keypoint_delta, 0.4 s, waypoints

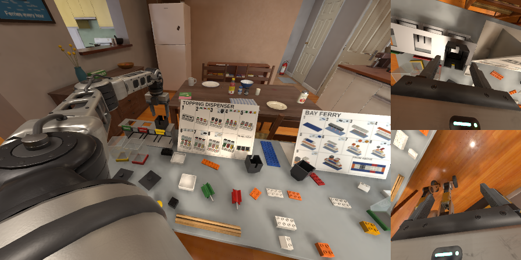R 347 320 -107, 0 100 0, 71 0 -71, 110. L -193 376 625, 0 100 0, 98 0 -18, 70. Base. Head 45 38. Camera 580, 0 61 79, 100 0 0

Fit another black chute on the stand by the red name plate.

R500500500 L558478466516500510484498512 B500500500
